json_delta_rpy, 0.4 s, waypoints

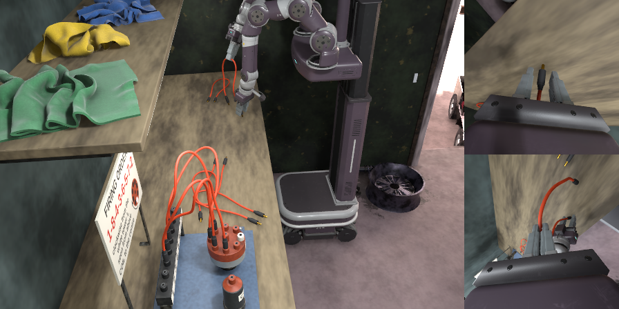R 447 -7 1098, 42 30 -86, -69 -51 -51, 6. L 408 68 854, 19 -22 -96, 66 75 -4, 34. Base. Camera 428 1784 1831, 2 -81 -58, -100 2 -6

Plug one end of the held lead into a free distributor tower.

{"right": {"position": {"x": 0.0, "y": 0.7, "z": 0.0}, "grip": 0.00}, "left": {"position": {"x": -0.8, "y": 0.1, "z": -1.1}, "grip": 0.03}, "base": {"forward": -0.1, "left": -0.4, "turn_left": 0.0}}
